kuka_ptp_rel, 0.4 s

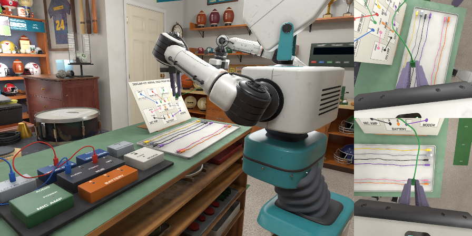R joints 122 38 -105 72 -71 96 27, 556 -270 226, 12 1 -99, 9 -100 0, 12. L joints 117 6 -102 54 -60 79 -9, 592 -20 226, 19 -28 -94, -83 -55 0, 15. Torso joints 335. Base. Camera -262 761 380, 72 -66 -23, -67 -74 1

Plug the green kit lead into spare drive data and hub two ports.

R: PTP_REL {A1 -0.01, A2 -0.15, A3 0.00, A4 -0.08, A5 0.00, A6 0.02, A7 0.06}
R: GRIP(0.0)
L: PTP_REL {A1 -0.03, A2 0.14, A3 0.01, A4 0.07, A5 0.01, A6 -0.03, A7 -0.06}
L: GRIP(0.0)
SET_base({forward 0.0, left 0.0, turn_left 1.03})
